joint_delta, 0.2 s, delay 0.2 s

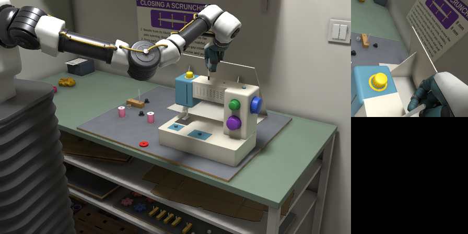R joints 37 63 63 85 -89 -50, 456 -593 1092, 4 8 -100, 85 53 7, 5, tips 17 31 106, 19 58 108, 6 44 68, -10 41 61, -21 41 55. Torso joints 431. Base. Camera -921 -988 1570, 84 33 -42, 35 -94 -2

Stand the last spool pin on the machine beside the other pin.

R503504507502495508502t500500500i499505500m500500505r500499504l500499504 B500500500
